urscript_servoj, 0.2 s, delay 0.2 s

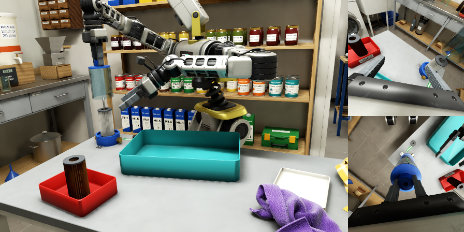R joints 115 -14 -92 26 -72 108 -149, 520 38 328, -1 0 -100, -20 98 0, 34. L joints 82 76 -83 130 49 -45 -131, 490 227 201, 79 -30 -54, -35 -94 0, 109. Torso joints 368. Base. Camera 759 1150 421, -43 -86 -28, -89 46 -5
servoj([2.0053, -0.2374, -1.6003, 0.4619, -1.2518, 1.8925, -2.5949]) # right
rq_move(177) # right
servoj([1.4350, 1.3336, -1.4519, 2.2640, 0.8523, -0.7925, -2.2861]) # left
rq_move(3) # left
set_torso([0.368])
set_base([0.000, 0.000, 0.0000])

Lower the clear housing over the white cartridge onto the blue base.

servoj([1.8708, -0.1198, -1.6319, 0.7671, -1.2893, 1.7207, -2.4403]) # right
rq_move(255) # right
servoj([1.4647, 1.4877, -1.4303, 2.1608, 1.1583, -0.6770, -2.6289]) # left
set_base([0.000, 0.000, -0.0003])
